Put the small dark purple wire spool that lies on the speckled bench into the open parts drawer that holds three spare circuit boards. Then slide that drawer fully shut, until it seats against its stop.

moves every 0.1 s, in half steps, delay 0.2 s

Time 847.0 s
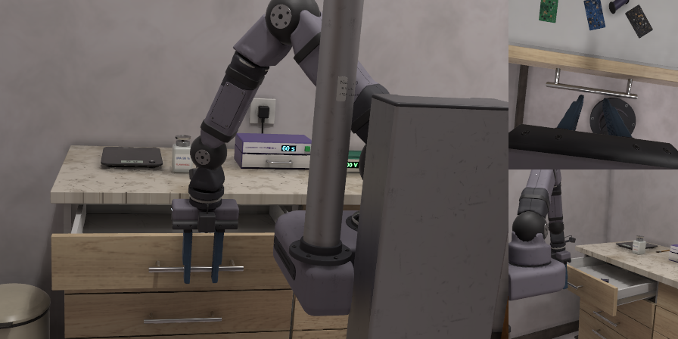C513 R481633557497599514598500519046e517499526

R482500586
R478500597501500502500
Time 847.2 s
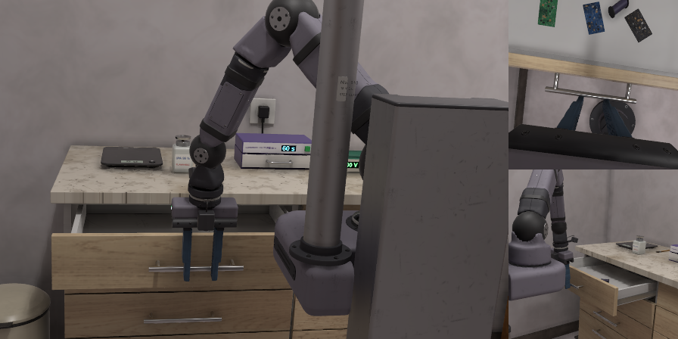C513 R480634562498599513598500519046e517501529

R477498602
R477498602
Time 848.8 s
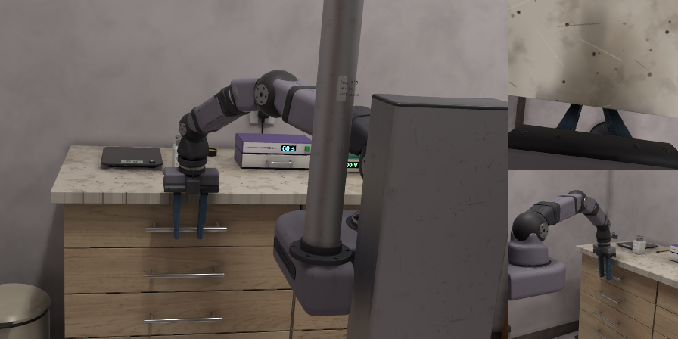C513 R469633620498599513598500519046e515535555

R504494479
R510486453
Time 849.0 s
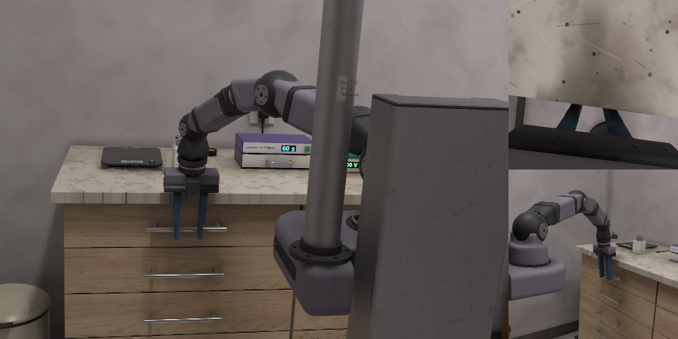C513 R469634620498599513598500519046e515534555

R515468431
R516452425
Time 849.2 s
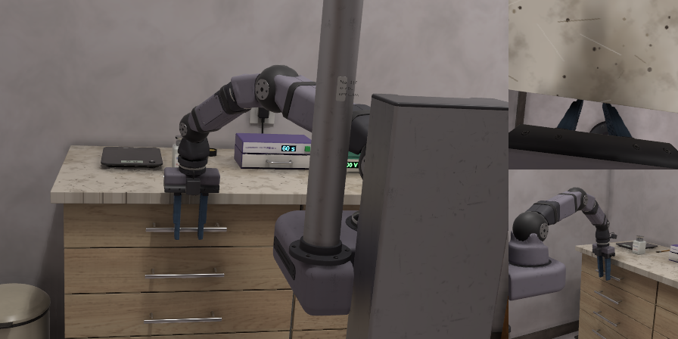C513 R470632615497599514598500519046e515528552

R514444432
R512446443
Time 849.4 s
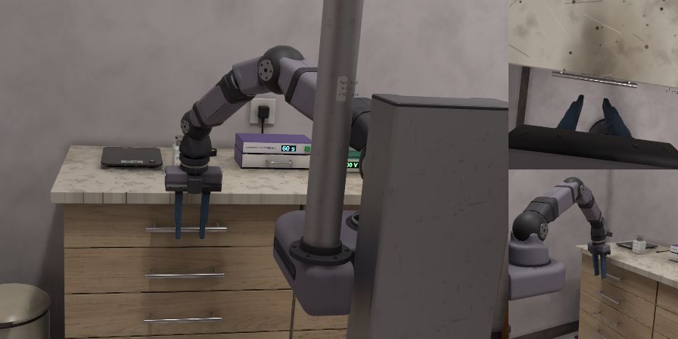C513 R471627607497599514598500519046e517517548

R510454457
R506464471
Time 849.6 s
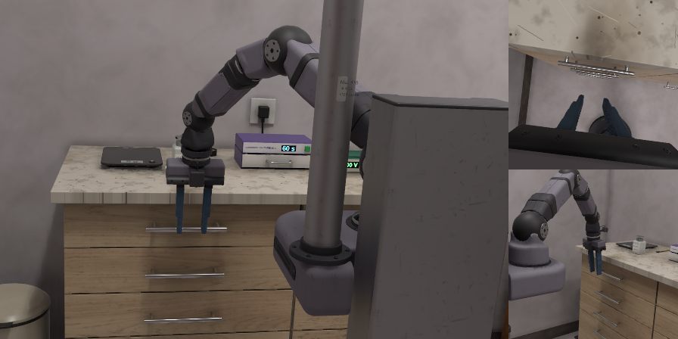C513 R473621601497599515598500519046e519510543

R504480485
hold
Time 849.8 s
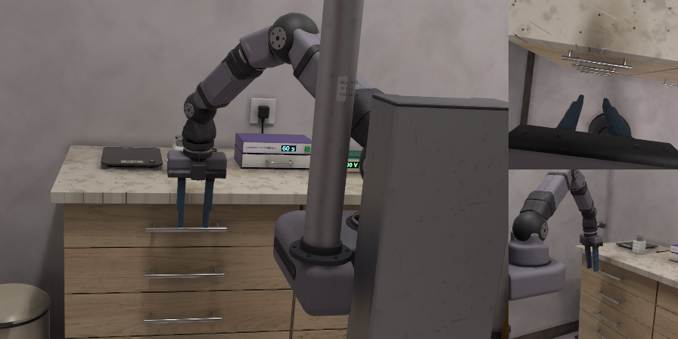C513 R473617597497599514598500519046e520506540

hold
hold
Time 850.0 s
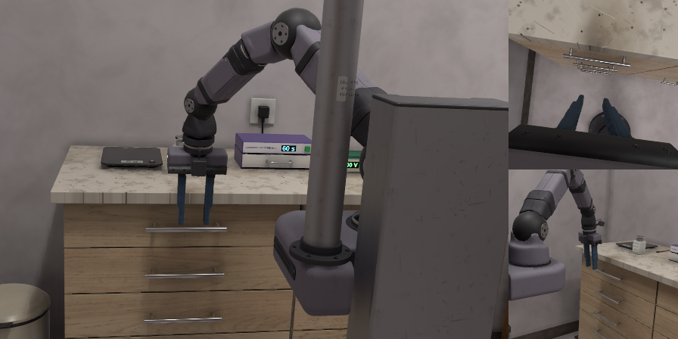C513 R473616597497599514598500519046e520505540

hold
hold
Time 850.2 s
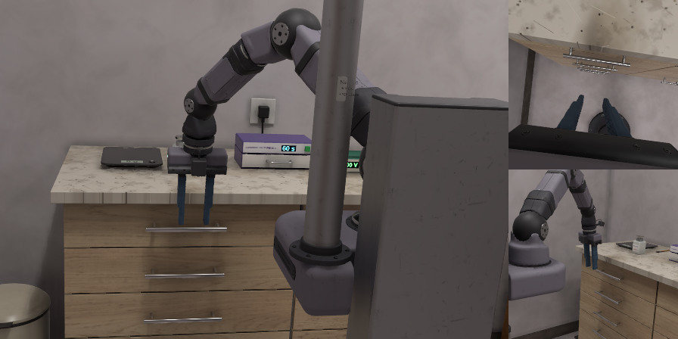C513 R473616597497599514598500519046e520506540

hold
hold
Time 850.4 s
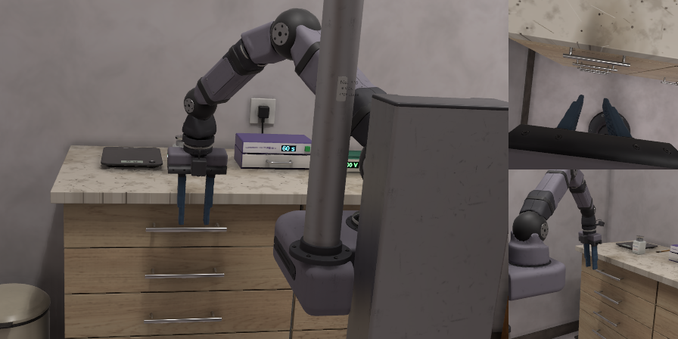C513 R473616597497599514598500519046e520506540

hold
hold
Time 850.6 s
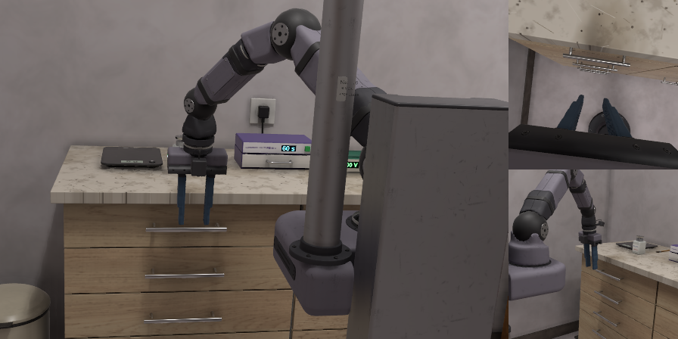C513 R473616597497599514598500519046e520506540

hold
hold
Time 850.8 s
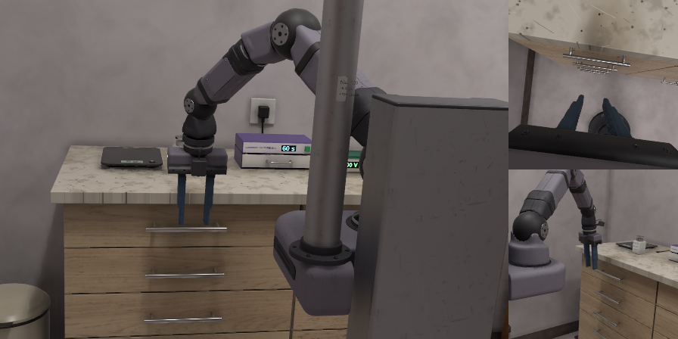C513 R473616597497599514598500519046e520506540

hold
hold
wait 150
done
